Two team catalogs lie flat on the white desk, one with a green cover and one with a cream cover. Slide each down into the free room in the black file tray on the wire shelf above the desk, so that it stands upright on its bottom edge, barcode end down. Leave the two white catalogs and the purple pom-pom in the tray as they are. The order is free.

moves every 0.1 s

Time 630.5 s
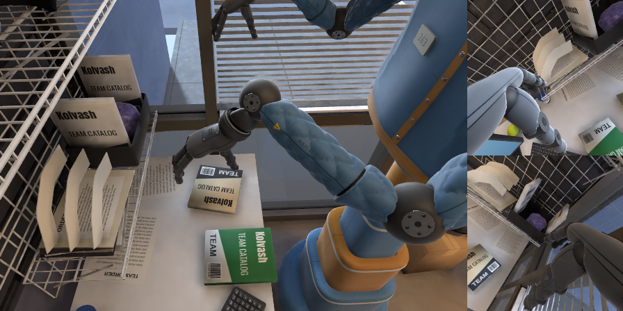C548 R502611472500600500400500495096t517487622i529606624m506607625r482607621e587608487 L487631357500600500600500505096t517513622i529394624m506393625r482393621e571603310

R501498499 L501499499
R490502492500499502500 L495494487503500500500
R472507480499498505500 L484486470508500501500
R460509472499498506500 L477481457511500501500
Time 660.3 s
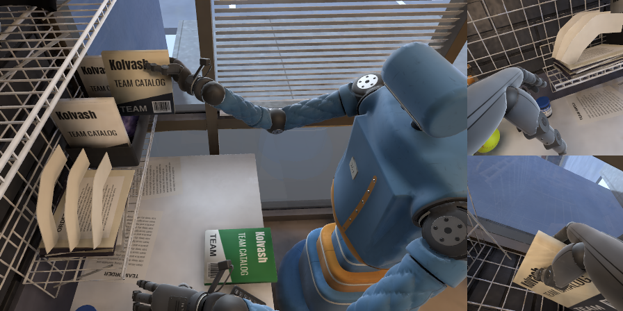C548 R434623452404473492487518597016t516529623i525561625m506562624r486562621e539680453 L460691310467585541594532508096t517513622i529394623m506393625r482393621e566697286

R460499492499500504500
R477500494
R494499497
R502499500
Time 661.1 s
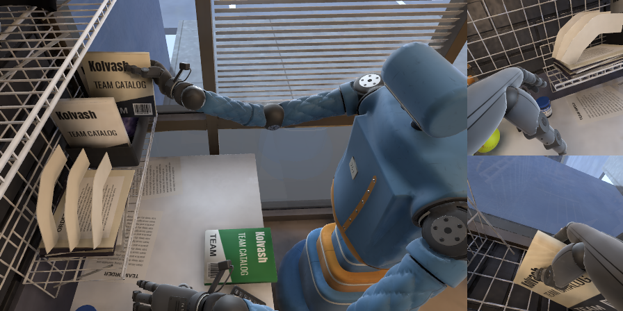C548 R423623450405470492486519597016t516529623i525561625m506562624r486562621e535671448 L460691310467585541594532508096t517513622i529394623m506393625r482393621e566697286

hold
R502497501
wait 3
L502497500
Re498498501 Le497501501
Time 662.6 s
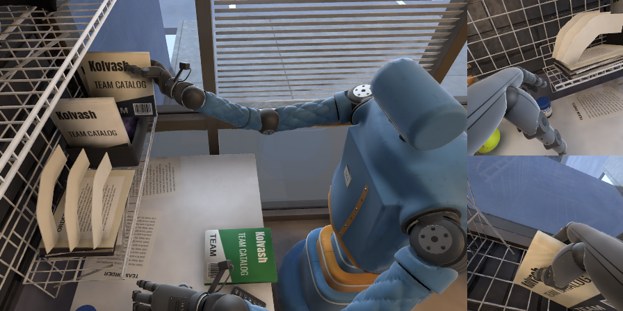C548 R423623450405470492486519597016t516529623i525561625m506562624r486562621e532677448 L460691310467585541594532508096t517513622i529394623m506393625r482393621e562703285

Re492508498 Le489511498
R502496501t507536484i498476489e491508498 Le488511498
Re491508498 L502497501e488511498
Re491508498 Le487511498
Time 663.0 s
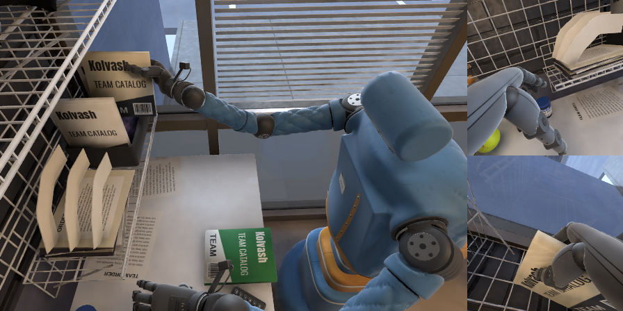C548 R423623450405470492486519597016t516529623i525561625m506562624r486562621e528682448 L460691310467585541594532508096t517513622i529394623m506393625r482393621e558708283

Re491508498 Le487511499
R503496500e491508498 Le487511499
Re491508497 Le487510499
Re491508497 Le487510499
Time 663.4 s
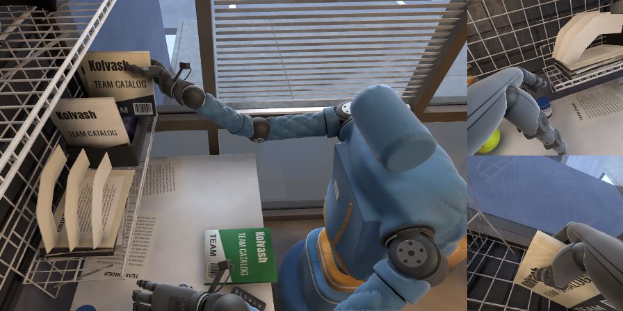C548 R423623450405470492486519597016t516529623i525561625m506562624r486562621e524686447 L460691310467585541594532508096t517513622i529394623m506393625r482393621e552714282

Re491508498 Le486510499
Re490508498 Le486510499
Re490508498 Le486510499
Re491507498 Le486509499
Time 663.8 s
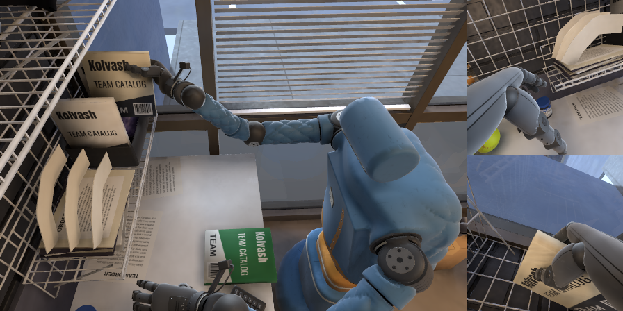C548 R423623450405470492486519597016t516529623i525561625m506562624r486562621e520690447 L460691310467585541594532508096t517513622i529394623m506393625r482393621e547718281

Re491507497 Le486509499
Re491507497 Le486509499
Re491507498 Le485509500
R502498501e491507498 Le485509500
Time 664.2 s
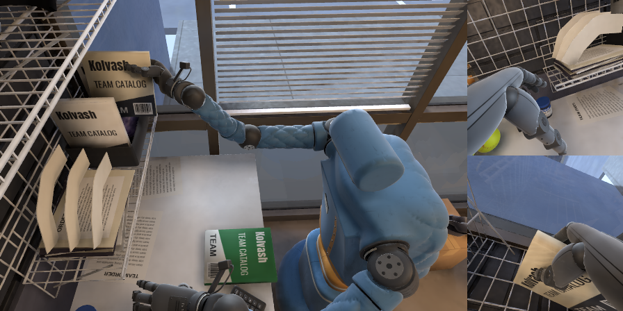C548 R423623450405470492486519597016t516529623i525561625m506562624r486562621e516694446 L460691310467585541594532508096t517513622i529394623m506393625r482393621e541722280

R502498501e491507497 Le485509500
Re491506497 Le485508500
R502498500e493505498 L501499500e488507500
Re494504498 Le490506500
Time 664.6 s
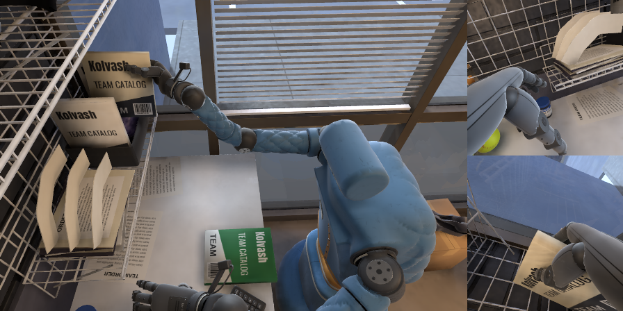C548 R423623450405470492486519597016t516529623i525561625m506562624r486562621e512697445 L460691310467585541594532508096t517513622i529394623m506393625r482393621e535726279

Re495503498 Le492505501
R501499501e496503498 Le493505501
Re497502499 L501499501e494504501
Le495504501
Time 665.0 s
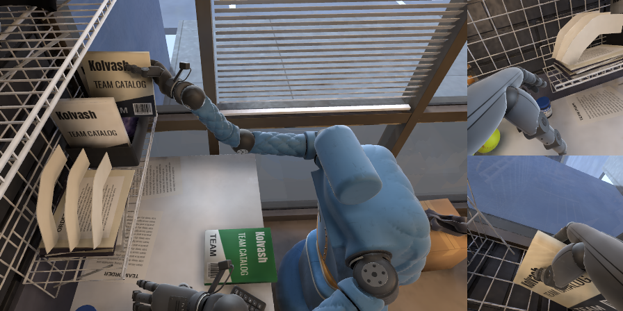C548 R423623450405470492486519597016t516529623i525561625m506562624r486562621e510698444 L460691310467585541594533508096t517513622i529394623m506393625r482393621e531727279

hold
R502499501
hold
hold
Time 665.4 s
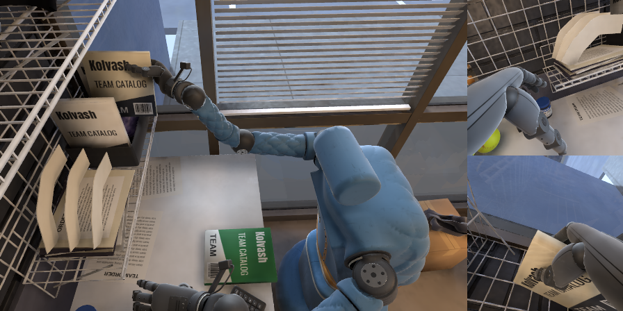C548 R423623450405470492486519597016t516529623i525561625m506562624r486562621e510698445 L460691310467585541594533508096t517513622i529394623m506393625r482393621e531727279

hold
L501500500
hold
R498499499500500502500
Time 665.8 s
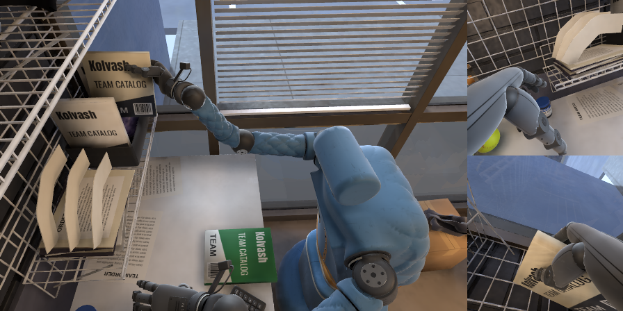C548 R423623450405470492486518597016t516529623i525561625m506562624r486562621e510699445 L460691310467585541594532508096t517513622i529394623m506393625r482393621e531727279

R483505495500499504500
R467511491499499506500
R463509490499499506500
R470503490499500506500
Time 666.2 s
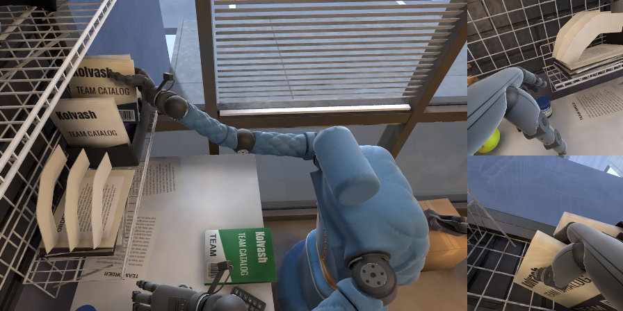C548 R410627447407464491484518597016t516529623i525561625m506562624r486562621e511695441 L460691310467585541594532508096t517513622i529394623m506393625r482393621e531728279

R480503492
R486509492500500501500
R490519492500501498500e503491495
R494527491500502496500e500503498
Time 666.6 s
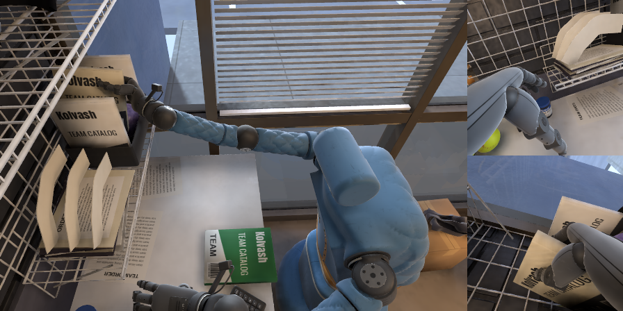C548 R401634441407464492485518597016t517529623i525561625m506561624r486562621e513687437 L460692310467585541594532508096t517513622i529394623m506393625r482393621e530728279

R495535493500503494500e498511496
R497535492500503493500e499511495
R497537492501502493500e498513495
R495535496501502494500i498475488m500491497e499513494
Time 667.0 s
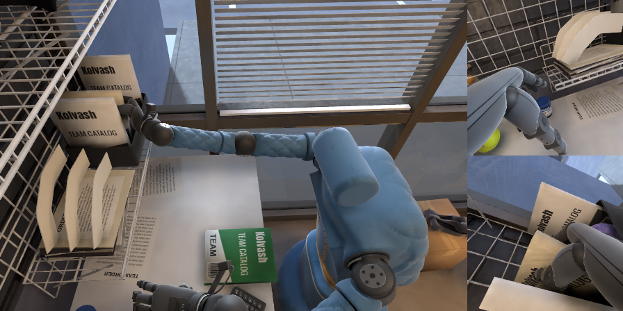C548 R397651438403474496491518598016t517529623i525561625m506562624r486562621e511693437 L460691310467585541594532508096t517513622i529394623m506393625r482393621e530728279

R499524497500501497500e500511495
R503517498500500498500e499513498
R505509500
R505505501 L502498501
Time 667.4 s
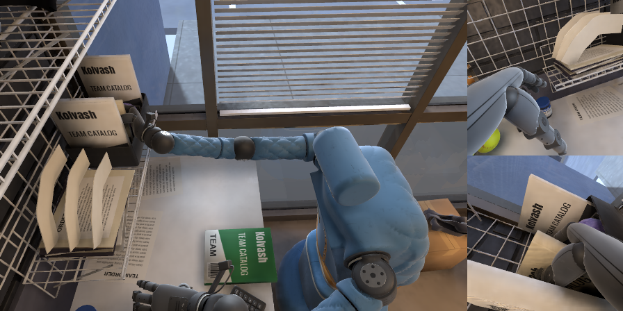C548 R397659437403477496492517598016t516529623i525561625m506562624r486562621e510699437 L460691310467585541594533508096t517513622i529394623m506393625r482393621e530727279

R503502501
hold
hold
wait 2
R504498502
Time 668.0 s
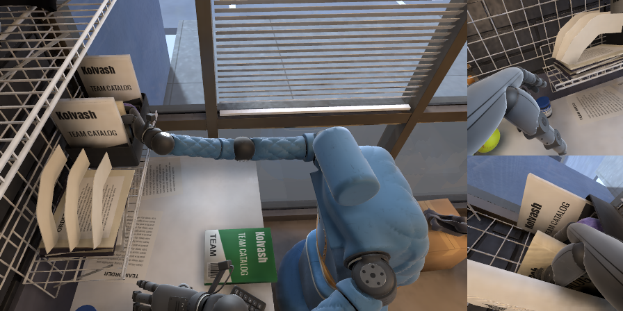C548 R397659437403477496492517598016t516529623i525561625m506562624r486562621e510700437 L460691310467585541594532508096t517513622i529394623m506393625r482393621e530728279

R505498502
hold
hold
Rt506530489i498480491m500493497r500497499
R504498501t502512497i499492497m500497499r500499500
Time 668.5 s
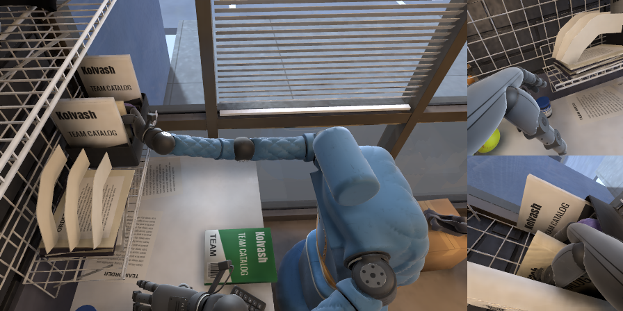C548 R398659437403477496492517598016t517529623i525561625m506562624r486562621e510701438 L460691310467585541594532508096t517513622i529394623m506393625r482393621e530728279

Rt500499500i500501500m500501500r500501500
Rt500499500i500501500
Rt500499500i500502500m500502500r500502500
Rt500499500i500502500m500502500r500503500
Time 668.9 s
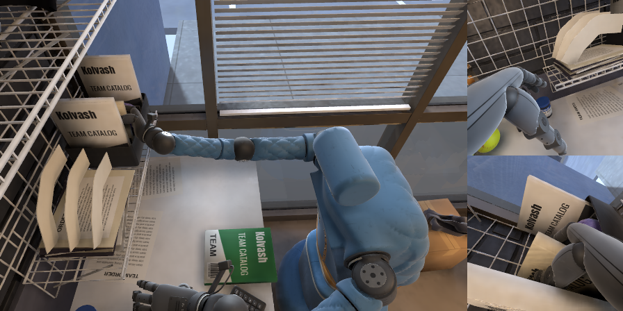C548 R398659437403477496492518598020t516526624i525562625m506563624r486563621e510702438 L460691310467585541594532508096t517513622i529394623m506393625r482393621e530728279

R502500501t501496500i501506500m500505500r500505500
Rt501497500
Rt501500500
hold
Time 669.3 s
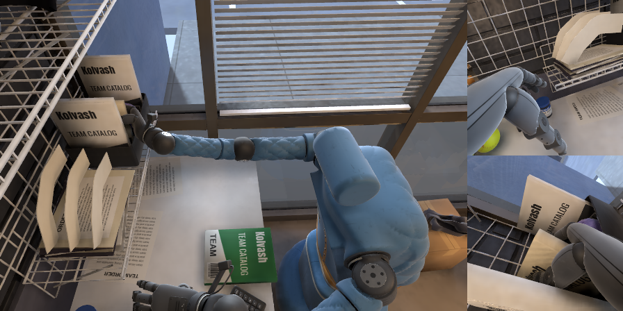C548 R398659437403477496492518598028t517523624i525569625m506568625r486568621e510701438 L460691310467585541594532508096t517513622i529394623m506393625r482393621e530728279

R504499501
R513499502t500501500
R524499502
R527500500
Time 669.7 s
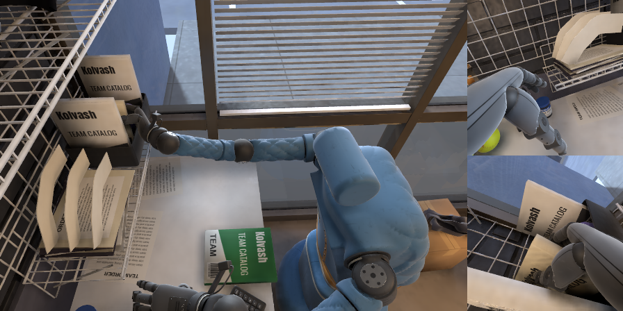C548 R401659438403477496492518598027t517525624i526569625m506569625r485569621e510708441 L460691310467585541594532508096t517513622i529394623m506393625r482393621e530728279

R526499496
R523498493500501500500e501513504
R520498493
R518499494
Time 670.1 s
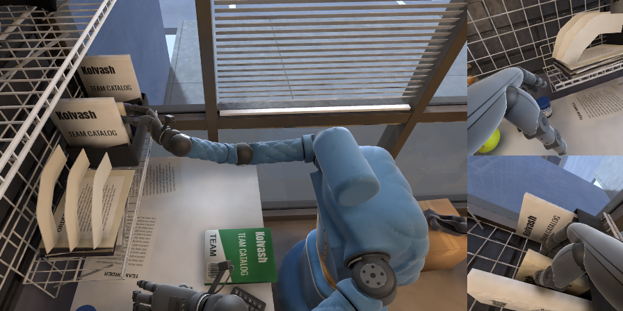C548 R412659435403477497492518598027t517525624i526569625m506569625r485569621e510716444 L460691310467585541594532508096t517513622i529394623m506393625r482393621e530728279

R518499496
R524498499
R531498501
R524499502
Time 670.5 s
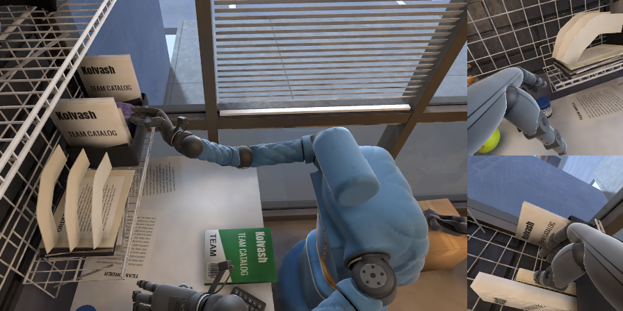C548 R423659434403477497492518598027t517525624i526569625m506569625r485569621e511722445 L460691310467585541594532508096t517513622i529394623m506393625r482393621e530728279

R510499502e501503505
R502499501
hold
hold
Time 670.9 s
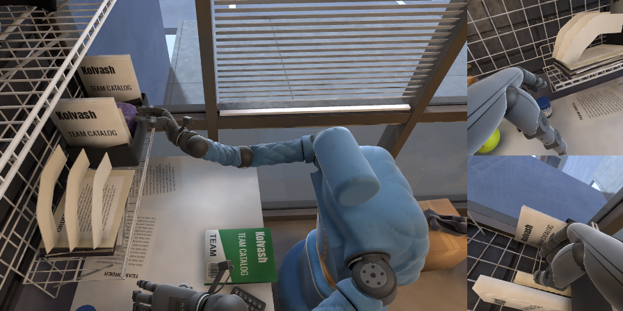C548 R425659434403477497493518598027t517525624i526569625m506569625r485569621e511723447 L460691310467585541594532508096t517513622i529394623m506393625r482393621e530728279

hold
R501498500
R500498500
hold
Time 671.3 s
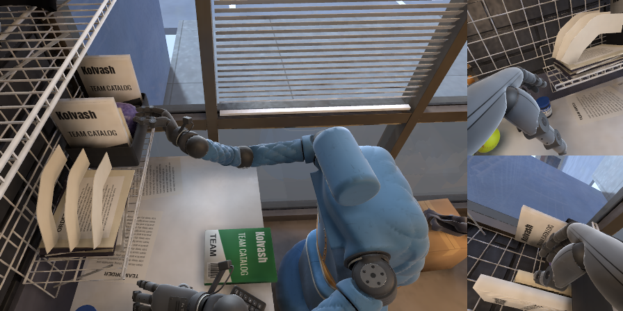C548 R425659434403477497493518598027t517525624i526569625m506569625r485569621e511722447 L460691310467585541594532508096t517513622i529394623m506393625r482393621e530728279

hold
hold
hold
hold
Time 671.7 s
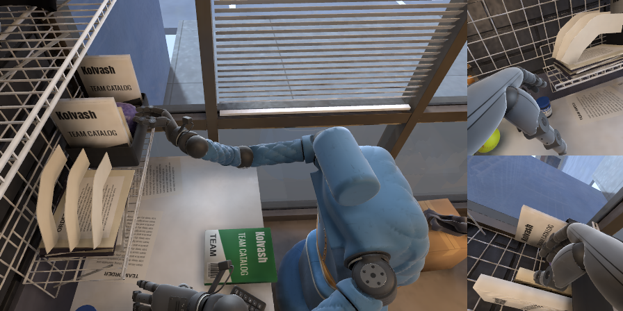C548 R425659434403477497493518598027t517525624i526569625m506569625r485569621e511722446 L460691310467585541594532508096t517513622i529394623m506393625r482393621e530728279

hold
hold
hold
hold
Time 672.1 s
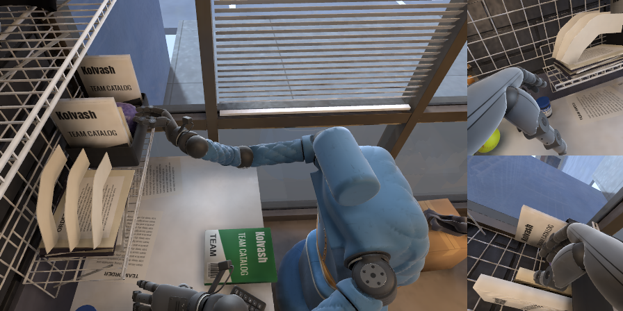C548 R425659434403477497493518598027t517525624i525569625m506569625r485569621e511722446 L460691310467585541594532508096t517513622i529394623m506393625r482393621e530728279

hold
R501499501
L501499501
R500499501
Re503497500 L501499501e503500501
R501499500e505496500 L501499501e506498501
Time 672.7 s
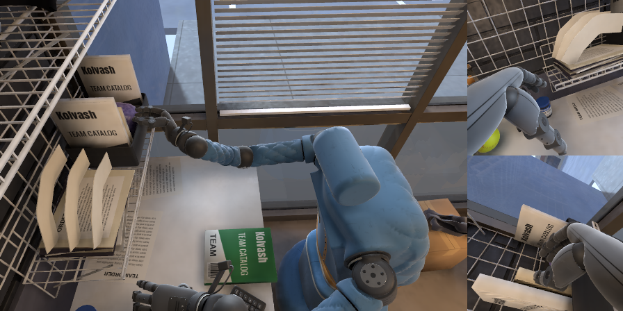C548 R424660434403477497493518598027t517525624i526569625m506569625r485569621e511722447 L460692310467585541594532508096t517513622i529394623m506393625r482393621e531728279

Re507495501 Le508498501
R501501501e507495501 L501500500e509498502
Re508493501 L500500500e510497502
Re509492500 Le511496502
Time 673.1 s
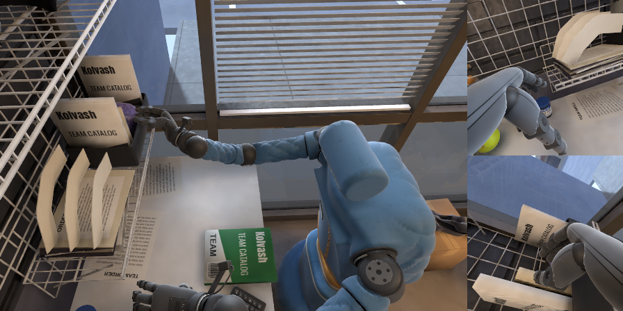C548 R424659434403477497492518598027t517525624i525569625m506569625r485569621e514719447 L460691310467585541594533508096t517513622i529394623m506393625r482393621e535726279

R501500501e510490500 Le512494503
Re511489501 Le513493503
Re511488501 Le513493503
Re511488500 L501500501e513493503
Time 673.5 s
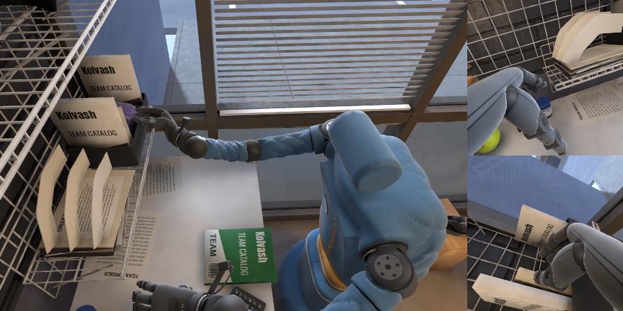C548 R424660434403477497493518598027t517525624i526569625m506569625r485569621e519714448 L460691310467585541594533508096t517513622i529394623m506393625r482393621e541723280

Re511487499 Le513492503
Re511487499 Le513491503
Re510486499 Le512490503
Re510486499 L501499501e512490503
